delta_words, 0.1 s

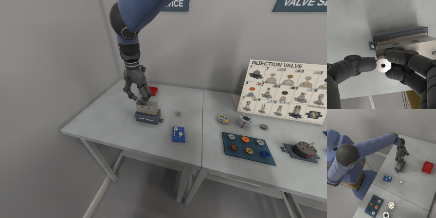R -130 363 492, 0 100 0, 88 0 -48, 13, tips 0 -19 158, 15 16 160, -15 17 160. Base. Head 3 40. Camera 479, 0 65 76, 100 0 0

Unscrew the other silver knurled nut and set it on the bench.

R left 1 up 1 near 2 ccw 27 close 13t500510495i500494497m500492496 B500500500 E501500
